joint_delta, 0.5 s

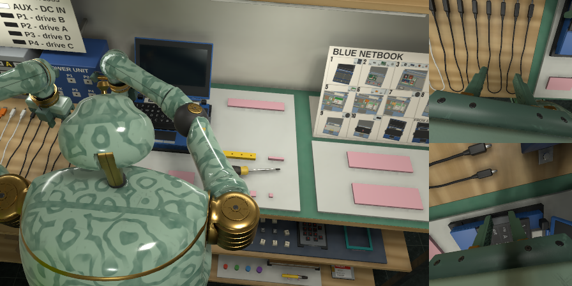R joints 100 -19 -76 44 116 -121 13, 559 121 888, 0 -1 -100, 100 0 0, 31. L joints 120 66 -88 129 143 -120 94, 417 272 970, 6 0 -100, -18 -98 -1, 52. Torso joints 208. Base. Camera -251 -205 1842, 60 2 -80, 8 -100 3

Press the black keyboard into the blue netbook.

R498503500505500500502515
